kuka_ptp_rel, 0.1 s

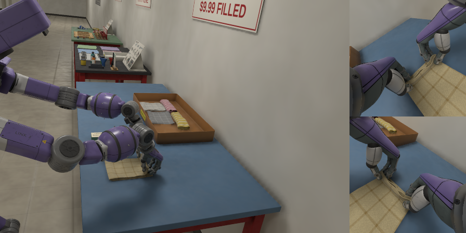R joints 92 10 -53 49 54 -65 14, 671 -34 28, -22 12 -97, 94 31 -18, 4, tips 15 38 123, 21 56 125, 4 57 124, -12 57 122. L joints 94 17 -60 52 62 -63 15, 671 74 30, -22 -14 -96, -94 29 18, 3, tips 15 -39 123, 21 -57 125, 4 -58 124, -12 -57 121. Torso joints 398. Base. Camera 384 -1011 694, 34 86 -37, 94 -32 12

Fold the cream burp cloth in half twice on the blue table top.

R: PTP_REL {A1 0.21, A2 -0.21, A3 0.08, A4 -0.70, A5 0.14, A6 0.15, A7 -0.43}
R: GRIP(19.2)
R: SET_thumb({thumb_x 0.0, thumb_y -2.2, thumb_z 0.1})
R: SET_index({index_x 0.0, index_y 1.9, index_z 0.4})
R: SET_middle({middle_x 0.0, middle_y 1.9, middle_z 0.4})
R: SET_ring({ring_x 0.0, ring_y 2.3, ring_z 0.0})
L: PTP_REL {A1 0.19, A2 -0.33, A3 0.05, A4 -0.70, A5 0.09, A6 0.08, A7 -0.36}
L: GRIP(18.9)
L: SET_thumb({thumb_x 0.3, thumb_y 1.8, thumb_z -0.1})
L: SET_index({index_x 0.2, index_y -1.9, index_z 0.1})
L: SET_middle({middle_x 0.0, middle_y -1.6, middle_z -0.1})
L: SET_ring({ring_x 0.0, ring_y -2.0, ring_z -0.1})
